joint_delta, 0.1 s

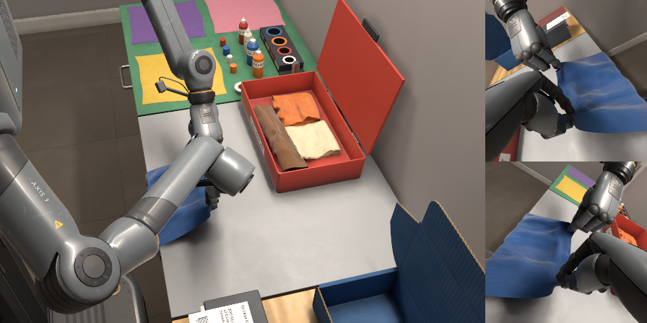R joints 22 49 -49 106 74 -56 -35, 448 -109 73, -13 -1 -99, 21 98 -3, 0, tips 12 43 123, 23 47 124, 6 45 63, -14 42 56. L joints 79 43 -127 90 -5 16 82, 451 33 71, -13 1 -99, -13 99 3, 0, tips 17 -41 122, 24 -55 123, 6 -45 63, -14 -43 56. Torso joints 791. Base. Camera 300 -844 971, 20 67 -72, 96 -28 1

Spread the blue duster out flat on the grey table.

R521482500461504500486500t506512496i499491496m500499500r500500500 L500483503459508518496501t501495499i500505498m500500500r500500500 B500500500
